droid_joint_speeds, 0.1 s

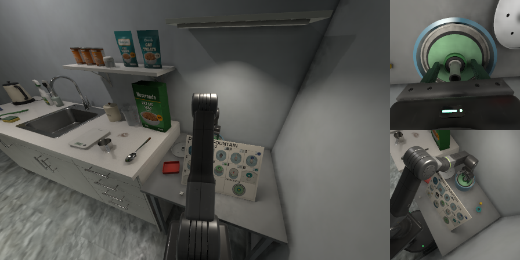R joints 2 59 55 0 67 14, 713 -87 95, 0 0 -100, 28 96 0, 76. Torso joints 460. Base. Camera -79 4 720, 82 4 -57, 5 -100 0

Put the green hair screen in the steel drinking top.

[0.00, 0.00, 0.00, 0.00, 0.00, 0.00, 0.68, 0.000, 0.000, 0.000, 0.00]
